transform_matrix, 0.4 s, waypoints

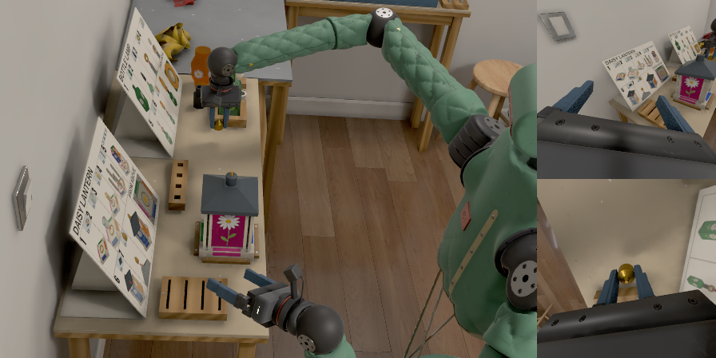R 726 -605 823, 1 0 -100, 100 8 1, 27. L 716 230 1038, 74 -67 -11, -64 -63 -43, 110. Camera 801 1238 2115, -10 -77 -63, -99 6 9
right matrix: -0.080 0.997 0.009 0.726 0.997 0.080 -0.001 -0.605 -0.002 0.009 -1.000 0.823; gripper: 0.027
left matrix: -0.218 -0.640 0.737 0.716 -0.392 -0.634 -0.667 0.230 0.894 -0.434 -0.112 1.038; gripper: 0.110

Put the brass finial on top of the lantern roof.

right matrix: -0.506 0.863 -0.003 0.720 0.863 0.506 0.002 -0.469 0.003 -0.002 -1.000 0.891; gripper: 0.000
left matrix: -0.219 -0.640 0.737 0.716 -0.391 -0.634 -0.667 0.229 0.894 -0.434 -0.111 1.038
